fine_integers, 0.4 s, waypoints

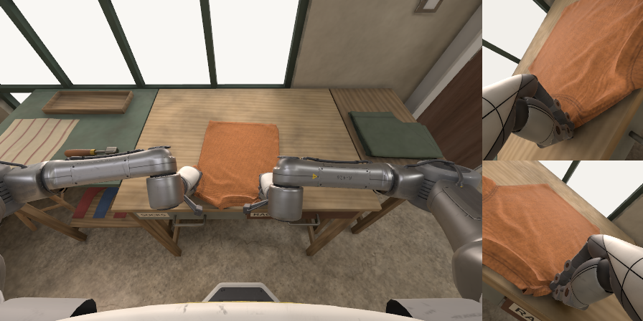R 454 -77 825, 5 1 -100, 100 5 5, 0, tips 17 43 135, 26 50 134, 8 53 136, -12 51 132. L 474 175 826, 8 25 -97, -94 34 1, 0, tips 17 -43 135, 24 -51 134, 9 -56 138, -12 -51 131. Base. Head 0 53. Camera 130 1 1454, 60 0 -80, 0 -100 0
45415,-7660,82463,21447,22533,605,0,1720,4272,13463,2615,5013,13437,787,5319,13629,-1168,5124,13178,47433,17498,82601,-16807,23925,2304,0,1722,-4304,13505,2419,-5052,13450,942,-5583,13750,-1158,-5139,13141,0,0,0,12,9182

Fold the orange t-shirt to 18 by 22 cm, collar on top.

45133,-7624,82501,21445,22533,611,3,1724,4489,13158,2472,5859,13455,672,6234,13577,-1168,6442,13275,47328,17539,82748,-16773,23876,2372,41,1724,-4466,13201,2511,-5825,13508,728,-6177,13495,-1158,-6560,13239,68,32,0,12,9182
